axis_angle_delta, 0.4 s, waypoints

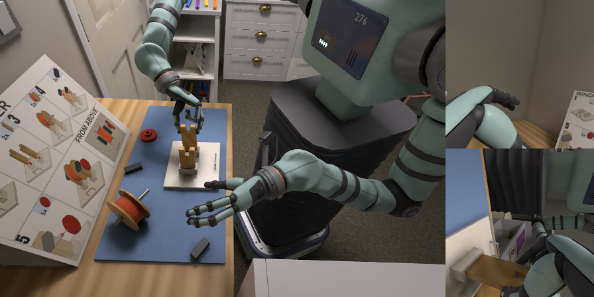R 447 -33 113, 24 66 -71, -93 37 3, 21, tips 12 16 104, 13 61 105, 5 38 53. L 485 203 169, 85 -40 -34, -52 -74 -43, 81, tips 13 10 103, 18 -89 104, 3 -89 105. Base. Camera 540 411 548, -26 -61 -75, -93 36 4

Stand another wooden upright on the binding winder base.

right position: 0.0 0.0 -1.8; rotation: -0.75 0.61 0.27 0.2; gripper: 0.5; thumb: 0.4 3.0 -1.0; index: 0.4 -2.9 -1.1; middle: 0.0 0.0 -0.1
left position: 0.0 0.0 0.0
base: 0.0 0.0 0.0
